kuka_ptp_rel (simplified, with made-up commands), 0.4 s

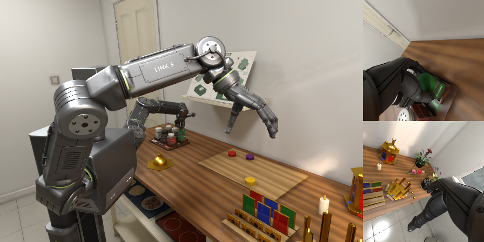R joints 151 15 -130 65 126 -73 36, 568 -107 1299, 0 0 -100, 100 0 0, 81, tips 13 -10 103, 18 89 104, 3 90 105, -11 90 102, -24 88 86. L joints 52 115 -80 65 77 -63 81, 114 834 954, 0 0 -100, 48 -88 0, 53, tips 13 -6 105, 20 -72 105, 5 -72 105, -8 -34 53, -18 -33 49. Torso joints 671. Base. Camera 570 -663 1491, -28 92 -29, 96 28 -5

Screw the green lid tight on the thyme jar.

R: PTP_REL {A1 0.05, A2 0.06, A3 -0.01, A4 0.08, A5 -0.01, A6 0.01, A7 0.01}
L: PTP_REL {A1 -0.02, A2 -0.38, A3 0.33, A4 -0.69, A5 0.24, A6 -1.01, A7 0.71}
L: GRIP(53.0)
L: SET_ring({ring_x 0.0, ring_y 0.0, ring_z 1.6})
